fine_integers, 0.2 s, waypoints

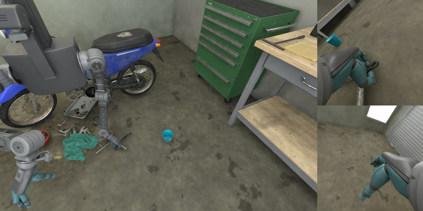R 633 -68 684, 0 10 -100, 67 -74 -7, 96, tips 15 -12 123, 21 106 124, 4 106 125, -13 107 122. L 128 196 23, -2 -6 -100, -60 -80 6, 9, tips 18 -30 107, 18 -64 108, 7 -44 74, -10 -40 66. Base. Camera 986 303 1370, -66 24 -72, 35 94 0
63311,-6846,68371,-28440,-11003,-592,9600,1496,-1204,12306,2111,10565,12424,395,10633,12532,-1254,10669,12162,12826,19605,2322,29189,-9680,-10,918,1781,-2989,10654,1777,-6450,10791,653,-4364,7409,-990,-4002,6592,0,0,0

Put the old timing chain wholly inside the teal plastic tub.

63309,-6840,68349,-28436,-11003,-587,9600,1492,-1200,12307,2113,10562,12425,393,10631,12533,-1256,10666,12164,12813,19747,2141,29305,-9783,-246,912,1779,-3000,10651,1847,-6407,10786,652,-4370,7425,-992,-4001,6603,2,7,-4
